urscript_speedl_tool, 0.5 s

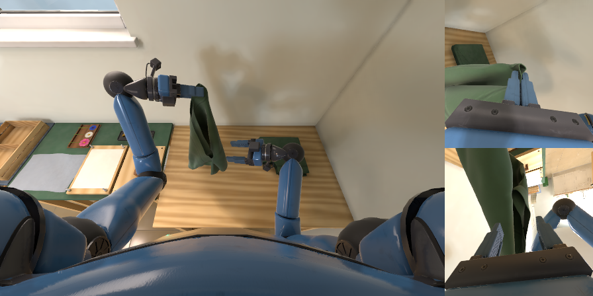R 39 538 328, -92 31 23, -24 0 -97, 64. L -74 330 424, 94 26 20, 33 -82 -47, 6. Base. Head 0 57. Camera 1757, 0 84 54, 100 0 0

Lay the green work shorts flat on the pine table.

speedl(in_tool([-0.094, 0.034, 0.077, 0.01, 0.00, -0.01]), a=5) # right
rq_move(102) # right
speedl(in_tool([0.000, 0.000, 0.000, 0.00, 0.00, 0.00]), a=5) # left
rq_move(246) # left
set_base([0.000, 0.000, 0.000])
set_head([0.00, 0.00])
